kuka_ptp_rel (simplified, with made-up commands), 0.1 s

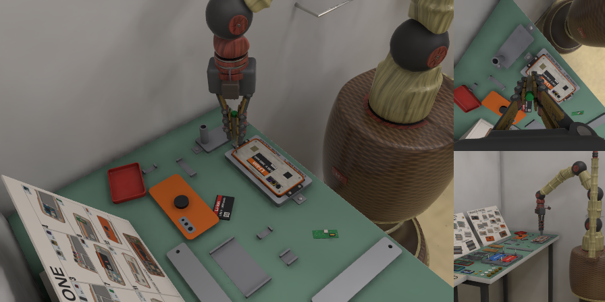R joints 7 -2 28 101 1 54 -61, 511 -59 942, -1 1 -100, -80 59 1, 10. Torso joints 94. Base. Camera 843 512 1567, -33 -61 -72, -86 51 -4

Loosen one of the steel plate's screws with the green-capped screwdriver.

PTP_REL {A1 0.01, A2 -0.07, A3 0.04, A4 0.04, A5 0.08, A6 -0.03, A7 -12.46}
GRIP(0.0)
